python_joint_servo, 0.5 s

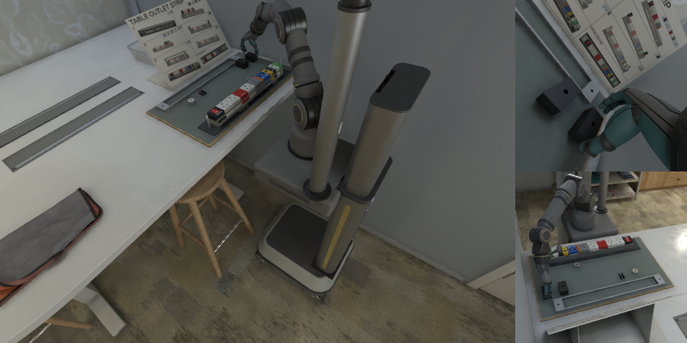R joints 33 38 -7 69 30 43 -56, 557 -313 1048, 0 -14 -99, 100 0 0, 63, tips 12 1 104, 18 77 105, 3 77 105. Torso joints 585. Base. Camera -219 618 1607, 42 -48 -77, -80 -59 -6
arm.servo_j([0.579, 0.655, -0.115, 1.209, 0.527, 0.743, -0.986])
arm.gripper.move(0.063)
arm.move_thumb(0.012, 0.001, 0.104)
arm.move_index(0.018, 0.077, 0.105)
arm.move_middle(0.003, 0.077, 0.105)
torso.move(0.585)
base.move(0.000, 0.000, 0.000)

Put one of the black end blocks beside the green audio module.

arm.servo_j([0.584, 0.662, -0.106, 1.235, 0.536, 0.709, -1.001])
arm.gripper.move(0.060)
arm.move_thumb(0.012, 0.004, 0.104)
arm.move_index(0.018, 0.074, 0.105)
arm.move_middle(0.003, 0.074, 0.105)
